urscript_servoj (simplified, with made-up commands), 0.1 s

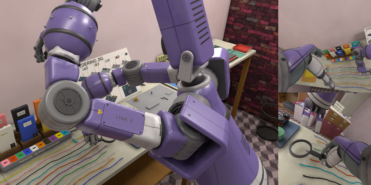R joints 98 15 -101 50 123 -85 -117, 490 -63 54, 0 -1 -100, -83 56 -1, 11, tips 15 34 124, 25 63 126, 6 57 124, -10 41 58. L joints 137 34 -63 98 -97 111 -120, 465 110 541, 0 0 -100, -100 0 0, 96, tips 15 12 123, 21 -106 124, 4 -106 125, -13 -107 122. Torso joints 465. Base. Camera -5 725 877, 28 -81 -52, -94 -34 3
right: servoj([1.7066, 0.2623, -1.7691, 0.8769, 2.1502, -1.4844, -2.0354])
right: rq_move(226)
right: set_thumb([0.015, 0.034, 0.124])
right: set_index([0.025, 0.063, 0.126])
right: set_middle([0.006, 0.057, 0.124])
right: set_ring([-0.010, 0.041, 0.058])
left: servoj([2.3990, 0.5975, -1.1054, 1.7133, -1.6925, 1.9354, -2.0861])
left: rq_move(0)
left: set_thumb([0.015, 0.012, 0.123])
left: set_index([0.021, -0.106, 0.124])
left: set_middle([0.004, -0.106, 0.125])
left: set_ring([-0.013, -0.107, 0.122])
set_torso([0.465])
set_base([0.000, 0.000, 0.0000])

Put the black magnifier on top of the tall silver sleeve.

right: servoj([1.7718, 0.4027, -1.7635, 1.0854, 2.1759, -1.4447, -1.8567])
right: rq_move(255)
right: set_thumb([0.017, 0.047, 0.120])
right: set_index([0.022, 0.051, 0.122])
right: set_middle([0.006, 0.055, 0.123])
right: set_ring([-0.010, 0.041, 0.056])
left: servoj([2.4042, 0.5944, -1.1044, 1.7102, -1.6919, 1.9382, -2.0860])
set_torso([0.464])
